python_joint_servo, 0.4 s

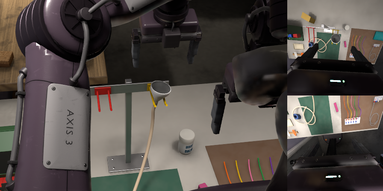R joints 143 32 -103 118 -84 46 173, 363 -100 449, 0 0 -100, 0 -100 0, 110. L joints 129 -2 -121 62 -76 40 152, 595 13 426, 18 1 -98, 3 -100 0, 110. Torso joints 861. Camera -122 167 960, 74 -12 -66, -13 -99 3
right.servo_j([2.496, 0.562, -1.804, 2.058, -1.463, 0.810, 3.018])
right.gripper.move(0.110)
left.servo_j([2.251, -0.027, -2.119, 1.085, -1.327, 0.693, 2.651])
left.gripper.move(0.110)
torso.move(0.861)

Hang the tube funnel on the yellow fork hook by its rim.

right.servo_j([2.496, 0.562, -1.804, 2.060, -1.463, 0.810, 3.019])
left.servo_j([2.255, -0.029, -2.123, 1.083, -1.327, 0.701, 2.650])
